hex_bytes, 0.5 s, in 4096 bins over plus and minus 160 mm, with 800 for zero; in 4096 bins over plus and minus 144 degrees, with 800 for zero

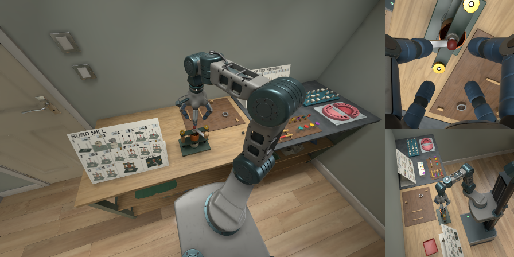R 16 466 471, 0 100 0, 7 0 100, 66, tips 0 -42 157, 43 0 158, 0 43 158, -43 0 158. Base. Head -15 50. Camera 1561, 0 77 64, 100 0 0

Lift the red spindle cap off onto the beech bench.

80280399B7FF7FF9C4A4B8008058077CB8008008007CB800836800800800800800800800
